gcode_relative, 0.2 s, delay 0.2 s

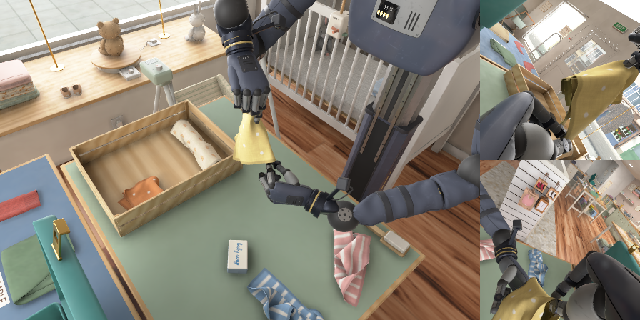R 461 -80 1138, 5 13 -99, 35 93 14, 0, tips 13 38 125, 17 51 126, 7 45 63, -10 43 56, -22 42 51. L 421 -56 983, -32 -95 5, -95 32 -2, 0, tips 15 -38 125, 18 -50 125, 6 -43 74, -10 -40 65, -21 -39 59. Base. Camera 872 328 1604, -46 -51 -72, -76 65 3

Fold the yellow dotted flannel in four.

T1 G91 G1 X0.0 Y0.0 Z0.0 A0.0 B0.0 C0.0 S0.1
T2 M100 (middle) 0.0 -0.1 -2.3
T2 M100 (ring) 0.0 0.1 -1.2
T2 M100 (little) 0.5 0.0 -1.8
